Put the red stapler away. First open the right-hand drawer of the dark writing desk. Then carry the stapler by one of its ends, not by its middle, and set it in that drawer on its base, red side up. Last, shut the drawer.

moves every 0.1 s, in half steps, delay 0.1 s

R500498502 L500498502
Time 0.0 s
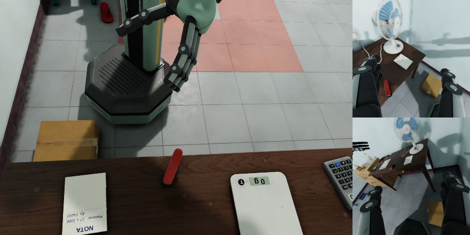C560 R369604397549540423415540466126t500425645i523574647m500574647r477574647e317548523 L496581327437553443432498573126t500576645i523426647m500426647r477426647e573537440

Li500498499r500498499
Li500490495r500490495
Li500486493r500486493
L501498504i500480489r500480489
Li500485491r500485491
Li500487491r500487491
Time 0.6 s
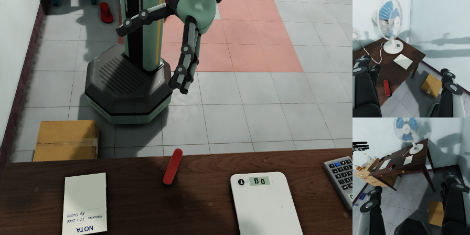C560 R369604397549540423415540466126t500425645i523574647m500574647r477574647e317548523 L496581327437553443432498573126t500576645i523406636m500426647r477406636e573537440

Li500491493r500491493
hold
hold
L499500506502500500500t500496500m500504500
L498504512504498503500t500493500m500508500
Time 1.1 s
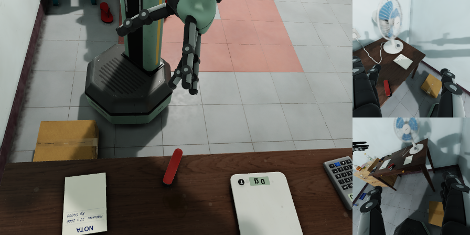C560 R369604397549540423415540466126t500425645i523574647m500574647r477574647e317548523 L496582328437554443432498573126t500575645i523398630m500427647r477398630e573537440

L496512522509496506500t500490500m500510500
L492518529514494511500t500489500m500510500
L487524534520494514500t500491500m500510500
L482534537523492517500t500492500m500510500
L479538534527492518500t500494500m500511500
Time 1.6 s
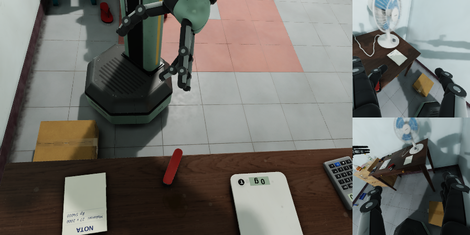C560 R369604397549540423415540466126t500425645i523574647m500574647r477574647e317548523 L493588335435555448429480568100t500561646i523398630m500443647r477398630e574539443

L480538529529490520500t500494499m500511500
L482540519528490522500t500494499m500509500
L483540511526490522500t500493499m500504500
L485540505526488522500t500492500m500503500
L485542503524486521500t500499500
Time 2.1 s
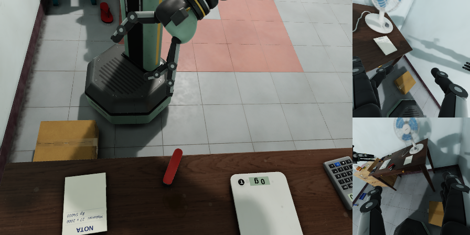C560 R369604397549540423415540466126t500425645i523574647m500574647r477574647e317548523 L488599339428553455430449551080t500552645i523398630m500454647r477398630e576545439

L486542499524486521500t500496501i500501501m500513499r500501501
L484540499524484521500t500501500i500499499m500501500r500499499
L484540497522484521500t500497500
L482538496522482521500i500499499m500499500r500499499
L484538497520482522500t500495500m500498500
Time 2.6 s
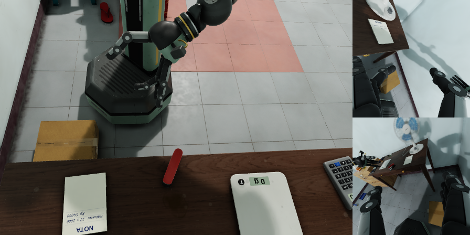C560 R369604397549540423415540466126t500425645i523574647m500574647r477574647e317548523 L484611338425548455437427527075t500550645i523398630m500457647r477398630e577552433

L484538497520480522500m500498500e504534480
L485538495520480522500i500498498r500498498e504534480
L487536495520480522500e500530478
L487536495518480522500
L487536495518480522500
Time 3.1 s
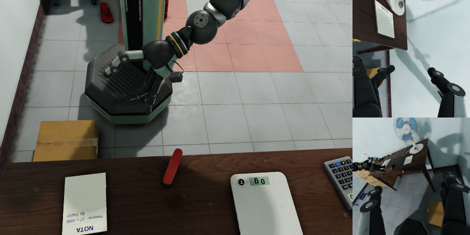C560 R369604397549540423415540466126t500425645i523574647m500574647r477574647e317548523 L480622336424540449453412501073t500546645i523399631m500456647r477399631e578560427

L487538495518480522500
L489534496518478522500
L491534496518478522500
L490534498516478524500
L493534496516478524500e495532474
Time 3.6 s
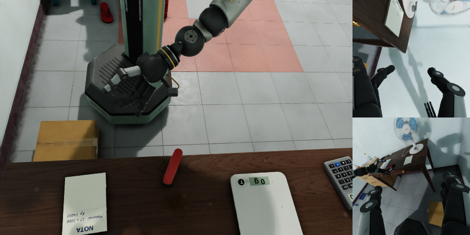C560 R369604397549540423415540466126t500425645i523574647m500574647r477574647e317548523 L476632334427533440475406478073t500546645i523399631m500456647r477399631e577567420

L493534496516478524500
L490532498516478524500
L492532498516478524500e482512447
L494532499516478524500e475506434
L496534501516478524500e468506426
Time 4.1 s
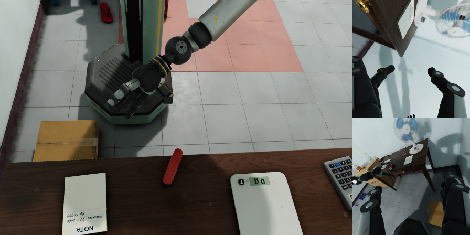C560 R369604397549540423415540466126t500425645i523574647m500574647r477574647e317548523 L475642333434527430503408462073t500546645i523399631m500456647r477399631e573572408

L496534499516478524500e462512425
L496530499514478523500e455514419
L496530499514476523500e445520417
L498532502514476523500
L498528500513476525500
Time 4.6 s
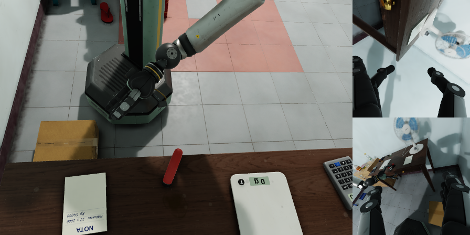C560 R369604397549540423415540466126t500425645i523574647m500574647r477574647e317548523 L474651332444524420532418453073t500546645i523399631m500456647r477399631e560577387

L500528500514476523500e439538441
L500528502514476523500e448542455
L500528502513476525500e455548468
L500526500512478523500e470552488
L500524500511480518500e489548504
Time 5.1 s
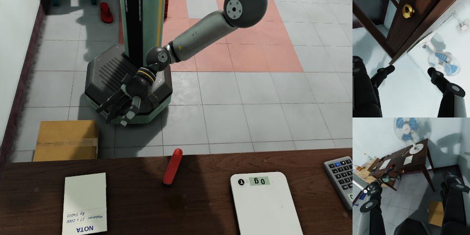C560 R369604397549540423415540466126t500425645i523574647m500574647r477574647e317548524 L474659332457523413559434454073t500546645i523399631m500456647r477399631e548588377

L502520500509482518500e499546514
R502498502 L502520498509482518500e502546519
L502524498510480520500e503548523
L503524496512478523500e501550525
L505524495512476523500e499548524
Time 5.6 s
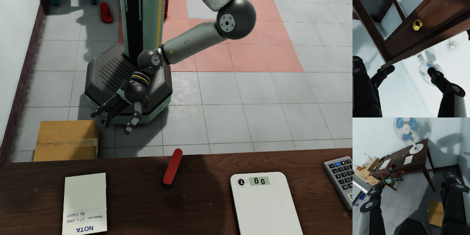C560 R370604397549540423415540466126t500425645i523574647m500574647r477574647e317548523 L475666331470524408578452461073t500546645i523399631m500456647r477399631e549601382

L506524493512476523500e493548523
L506524493511474525500e493546523
L506524493511474525500e491544523
L506524493509476524500e490542520
L506522493510476522500e488538518
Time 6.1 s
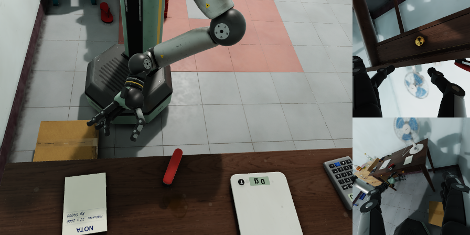C560 R369604397549540423415540466126t500425645i523574647m500574647r477574647e317548523 L477673328486529405594475478073t500546645i523399631m500456647r477399631e547613388

L507522493510474522500e487536516
L505520495510474522500e486536518
L505520495510476522500e489534522
L505516497507482518500e494528521
L505510497503486513500e495520515
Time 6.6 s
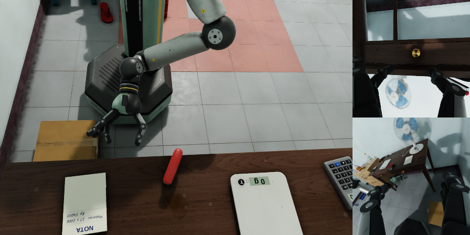C560 R369604397549540423415540466126t500425645i523574647m500574647r477574647e317548523 L479679327500536407600496498073t500546645i523399631m500456647r477399631e544622394

L502506498503492507500e496514511
L502504500503494505500
Le500508508
hold
hold
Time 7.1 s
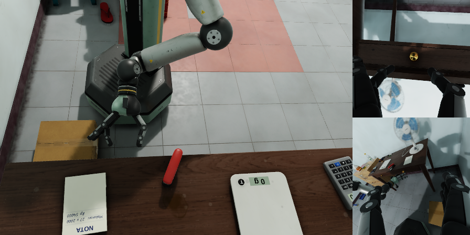C560 R369604397549540423415540466126t500425645i523574647m500574647r477574647e317548523 L479681326503538407600500504073t500546645i523399631m500456647r477399631e543625396

hold
hold
hold
L502496502
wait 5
L504512482496498501500t500498500i500498498m500503500r500498498e494514509
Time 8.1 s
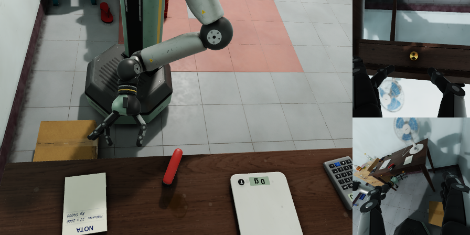C560 R369604397549540423415540466126t500425645i523574647m500574647r477574647e317548523 L479680326503537407600500503073t500546645i523399631m500456647r477399631e544625396

L508524463492494500500t500496500m500505500e486528520
L511532447488492500500e478538526
L510532441488494500500t500496500i500498498m500505500r500498498e474534519
L509526445t500496500m500505500
L506514450t500496500m500505500
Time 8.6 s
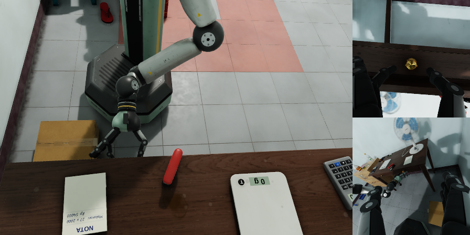C560 R369604397549540423415540466126t500425645i523574647m500574647r477574647e317548523 L482688313508529405600500509062t500542645i523400631m500462647r477400631e538632400

L504506462500500500500t500496500m500505500
L503502474t500495500m500505500
Lt500495500m500505500
Lt500495500m500505500
L502498502t500495500m500505500
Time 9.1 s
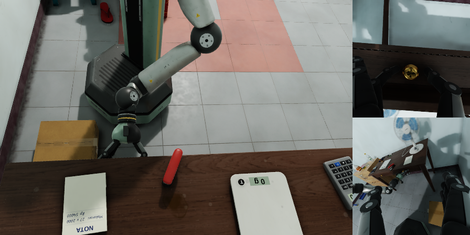C560 R369604397549540423415540466126t500425645i523574647m500574647r477574647e317548523 L482689306508529405600500509049t500536645i523400631m500469647r477400631e537632398

Lt500494500m500505500
L500498500t500494500m500506500
Lt500494500m500506500
Lt500494500m500506500
Lt500494500m500506500
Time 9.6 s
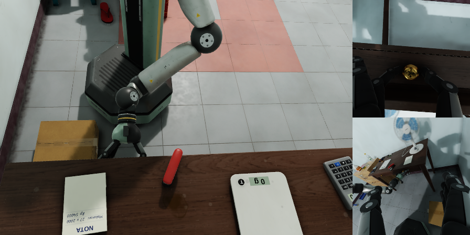C560 R369604397549540423415540466126t500425645i523574647m500574647r477574647e317548523 L482689306508529405600500509034t500528646i523400631m500476647r477400631e537631398

Lt500494499m500500499
Lt500494499m500500499
Lm500508498
Lt500487496i500501500m500523492r500501500
Lt500479491i500503503m500535484r500503503
Lt500476490i500506504m500538481r500506504
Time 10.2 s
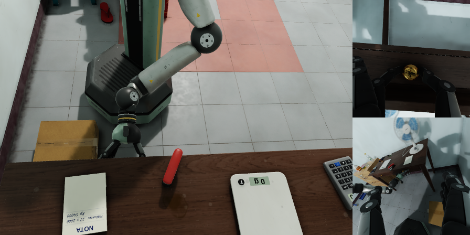C560 R369604397549540423415540466126t500425645i523574647m500574647r477574647e317548523 L482690306508529405600500509027t500523645i523402633m500478647r477402633e537631398

Lt500476490i500506504r500506504
Li500506504r500506504
Li500507504r500507504
Lt500480491i500507504m500533482r500507504
Li500507504r500507504
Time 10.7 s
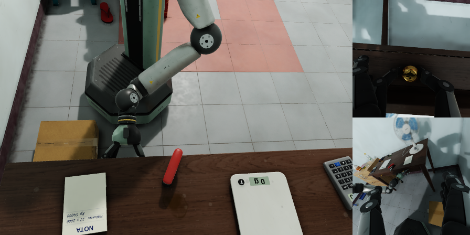C560 R370604397549540423415540466126t500425645i523574647m500574647r477574647e317548524 L483690305509529405600500509019t500519644i523411639m500483646r477411640e537632398

Li500507504r500507504
L497494516i500507504r500507504
L497494526
L496494538
L495494556502502500500
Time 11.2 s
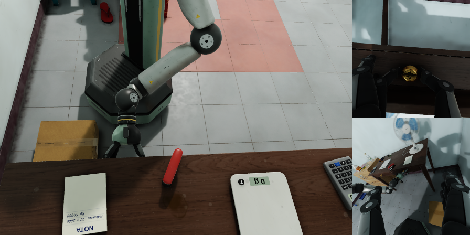C560 R370604397549540423415540466126t500425645i523574647m500574647r477574647e317548524 L483690306509529405600500509019t500519644i523420645m500482646r477420644e537632399

L494494570504502501500
L493494584
L491494594504500501500
L492494600504500501500
L491494602504500501500
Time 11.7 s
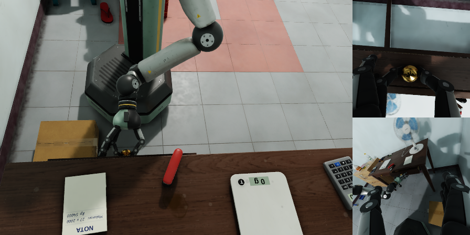C560 R370604397549540423415540466126t500425645i523574647m500574647r477574647e317548524 L481690323508533406600500509019t500519644i523421645m500482646r477420644e539634405

L492494600504500501500
L494494601504500501500
L495492603504500501500
L495492603504500501500
L496492601504500501500
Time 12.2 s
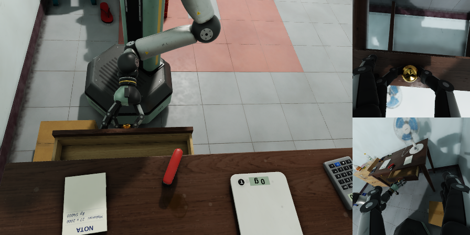C560 R369604397549540423415540466126t500425645i523574647m500574647r477574647e317548524 L479690347507537407600500508019t500519644i523421645m500482646r477419644e540642428

L495494597504498501500
L497494587
L497494577502496500500
L497494563
L498494549
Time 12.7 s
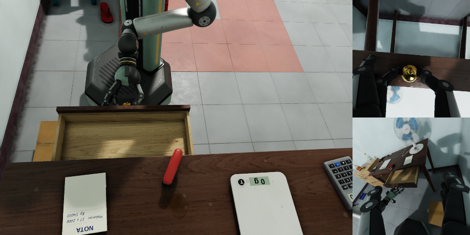C560 R369604397549540423415540466126t500425645i523574647m500574647r477574647e317548523 L477690367508539408600501509019t500518644i523421645m500481647r477418644e538644448

L500494531
L502494519
hold
hold
Lt500484493i500501500m500529485e494502521
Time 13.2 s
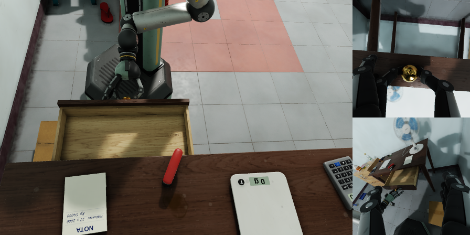C560 R369604397549540423415540466126t500425645i523574647m500574647r477574647e317548523 L476690370508539408600501509019t500518644i523421645m500482647r477419644e538644450

Lt500492498m500521493r500504501
Lt500514507i500502501m500496503r500505502
Lt500540506i500503501m500464504r500506502
Lt500551501i500504502m500455502r500506503
Lt500545496i500503501m500463499
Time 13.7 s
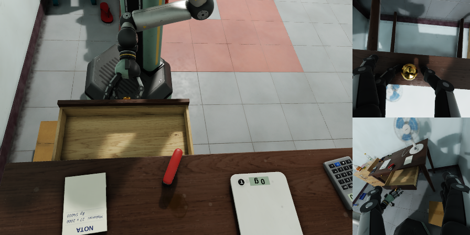C560 R369604398549540423415540466126t500425645i523574647m500574647r477574647e317548523 L476689372509539408600501510077t500548651i523424646m500453652r477424646e538644453

Lt500526495m500478496r500502501
Lt500513495m500485495
Lt500507497
hold
R502490502e500492500 L502490500t500503499e498492500
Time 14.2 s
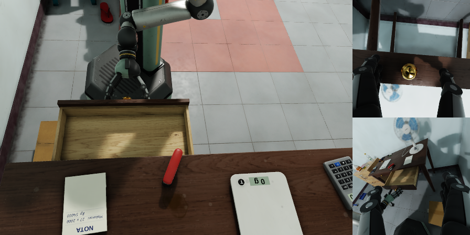C560 R369604397549540423415540466126t500425645i523574647m500574647r477574647e317549523 L476689372509539408599501510126t500575645i523426647m500427647r477426647e537644453

R502476502e500478500 L502478500e498478500
R504462501e500464498 L502464500e498466500
R504452501e500458500 L502452500e500460500
R502448500e502456502 L502448500e500458500
R502452502e500458502 L500452500e500460500
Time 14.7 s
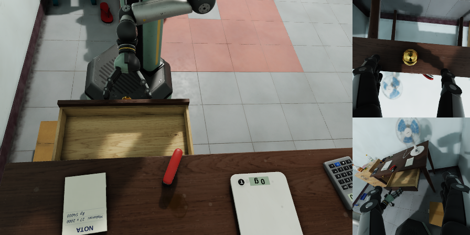C560 R369594397549540423415540466126t500425645i523574647m500574647r477574647e317539524 L476679372509539408599501510126t500576645i523426647m500426647r477426647e538635453

R502456500e500458500 L500458502e498460500
R502460500e500460498 L502462502e498460500
R502460500e500460498 L502460500e498460500
R502458502e500460500 L502458500e498460500
R502458502e500460500 L502460500e498460500
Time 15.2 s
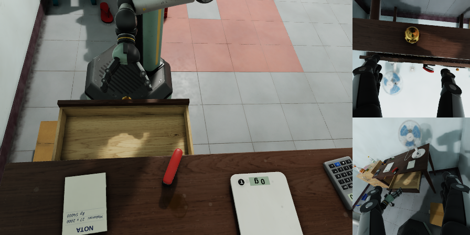C560 R369582397549540423415540466126t500425645i523574647m500574647r477574647e317528524 L476667372509539408599501510126t500576645i523426647m500426647r477426647e538624453

R502462500e498462498 L502464500e498460500
R502472500e499464494 L502472500e496462499
R502486500e499478496 L500484500e496478499
hold
hold
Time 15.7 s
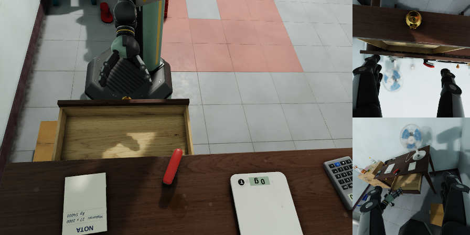C560 R369577397549540423415540466126t500425645i523574647m500574647r477574647e317521523 L476662372509539408599501510126t500576645i523426647m500426647r477426647e537617453

hold
hold
L515490485506504499500t500498500i500501500m500501500r500501500e521488498
L530482465513508498500t500495500i500504500m500505500r500504500e544472495
L544472446519514498500t500492500i500507500m500508500r500508500e566454485
